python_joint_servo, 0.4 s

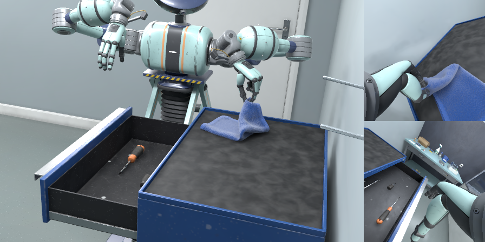R joints 112 33 -76 108 -101 99 -108, 516 -89 342, 0 0 -100, 100 0 0, 96, tips 15 -12 123, 21 106 124, 4 106 125, -13 107 122. L joints 124 64 -105 120 72 -117 113, 467 388 260, 2 7 -100, -37 -93 -8, 0, tips 16 -37 123, 16 -58 124, 6 -45 63, -10 -43 56. Torso joints 323. Camera 1979 574 779, -89 -25 -38, -29 96 6
right.servo_j([1.951, 0.576, -1.332, 1.877, -1.770, 1.722, -1.884])
right.gripper.move(0.096)
right.move_thumb(0.015, -0.012, 0.123)
right.move_index(0.021, 0.106, 0.124)
right.move_middle(0.004, 0.106, 0.125)
right.move_ring(-0.013, 0.107, 0.122)
left.servo_j([2.161, 1.111, -1.831, 2.097, 1.260, -2.034, 1.972])
left.gripper.move(0.000)
left.move_thumb(0.016, -0.037, 0.123)
left.move_index(0.016, -0.058, 0.124)
left.move_middle(0.006, -0.045, 0.063)
left.move_ring(-0.010, -0.043, 0.056)
torso.move(0.323)

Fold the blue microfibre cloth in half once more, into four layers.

right.servo_j([1.952, 0.575, -1.331, 1.876, -1.770, 1.723, -1.885])
left.servo_j([2.197, 1.074, -1.918, 2.155, 1.306, -2.002, 2.086])
left.move_thumb(0.016, -0.046, 0.120)
left.move_index(0.017, -0.049, 0.121)
left.move_ring(-0.010, -0.042, 0.056)
